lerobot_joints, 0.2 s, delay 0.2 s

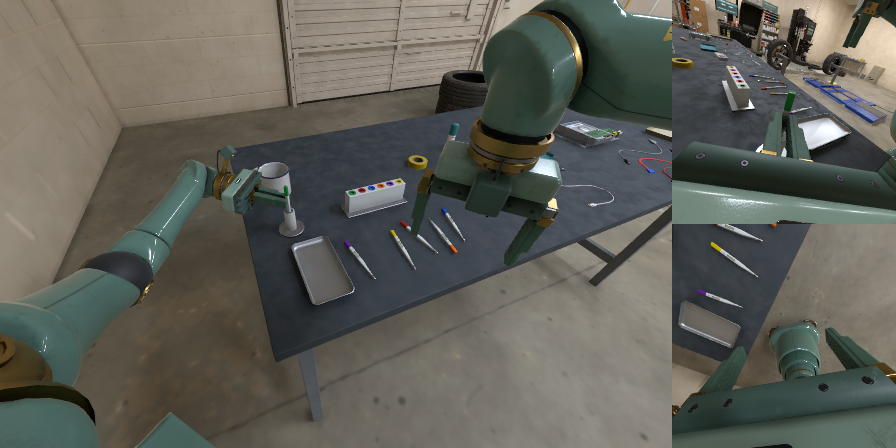R joints 120 12 -93 90 -108 111 -138, 475 -1 214, 0 0 -100, 0 -100 0, 110. L joints 44 42 -3 56 157 -117 133, 561 368 92, 27 -95 -15, -96 -27 1, 8. Torso joints 252. Camera 178 38 472, 66 33 -68, 45 -89 0
{"right_j1.pos": 120.3, "right_j2.pos": 11.8, "right_j3.pos": -93.0, "right_j4.pos": 89.9, "right_j5.pos": -107.6, "right_j6.pos": 111.0, "right_j7.pos": -138.3, "right_grip.pos": 100, "left_j1.pos": 43.6, "left_j2.pos": 41.9, "left_j3.pos": -2.5, "left_j4.pos": 55.9, "left_j5.pos": 157.2, "left_j6.pos": -117.1, "left_j7.pos": 133.0, "left_grip.pos": 7, "t1.pos": 251.7}

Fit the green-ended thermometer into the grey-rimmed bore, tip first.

{"right_j1.pos": 120.3, "right_j2.pos": 11.8, "right_j3.pos": -92.9, "right_j4.pos": 89.9, "right_j5.pos": -107.6, "right_j6.pos": 111.0, "right_j7.pos": -138.3, "right_grip.pos": 100, "left_j1.pos": 43.9, "left_j2.pos": 41.9, "left_j3.pos": -2.6, "left_j4.pos": 55.6, "left_j5.pos": 157.1, "left_j6.pos": -117.2, "left_j7.pos": 133.0, "left_grip.pos": 22, "t1.pos": 251.8}
